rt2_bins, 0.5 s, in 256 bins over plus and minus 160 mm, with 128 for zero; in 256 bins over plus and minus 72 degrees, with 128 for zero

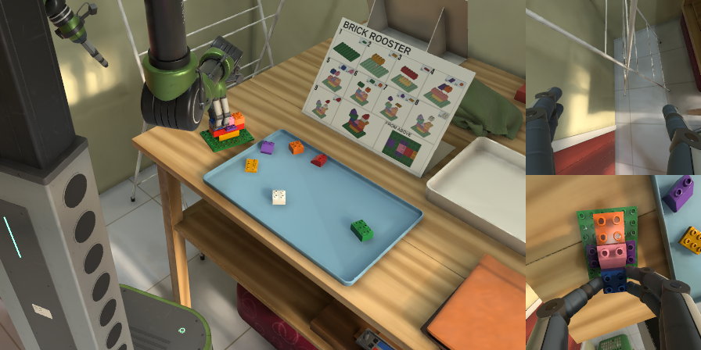R 445 -128 70, -3 -5 -100, -63 -77 6, 25, tips 0 -20 145, 12 22 146, -12 22 146. L 487 281 193, 66 10 -74, -42 -78 -47, 126, tips 0 75 145, 12 -74 147, -12 -74 147. Base. Camera -657 -661 951, 71 25 -66, 36 -93 4

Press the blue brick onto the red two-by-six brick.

0 127 127 118 132 125 128 234 128 128 128 128 128 128 128 128 128 128 128 128 128 128 128 0 128 128 128 128 128 128 128 128 128 128 128 128
